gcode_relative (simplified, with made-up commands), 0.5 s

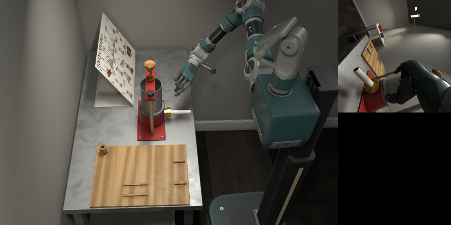R 348 -370 148, 67 33 -67, 7 86 50, 41, tips 15 8 124, 15 85 125, 6 44 74, -10 41 65, -21 40 59. Base. Camera 517 887 1428, -7 -66 -75, -99 11 0

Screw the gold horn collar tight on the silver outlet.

G91 G1 X-0.1 Y-0.6 Z1.0
M100 (ring) 0.0 -0.5 1.0
